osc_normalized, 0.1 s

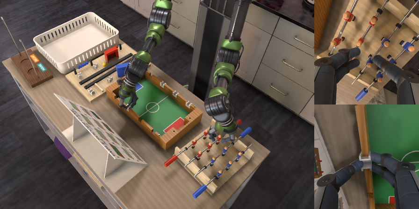R 680 58 950, 6 0 -100, -100 2 -6, 12, tips 0 -15 145, 12 14 146, -12 14 146. L 537 524 1021, -1 -10 -99, -41 91 -9, 23, tips 0 21 145, 12 -20 147, -12 -20 147. Base. Camera 1176 781 2056, -43 -44 -78, -72 69 1

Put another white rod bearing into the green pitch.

[0.000, -0.001, -0.013, 0.000, 0.000, 0.000, 1.00, 0.000, 0.000, 0.000, 0.000, 0.000, 0.000, 0.000, 0.000, 0.000, 0.000, 0.000, 0.000, 0.000, 0.000, 0.000, 0.62, 0.000, 0.000, 0.000, 0.000, 0.000, 0.000, 0.000, 0.000, 0.000, 0.000, 0.000, 0.000]
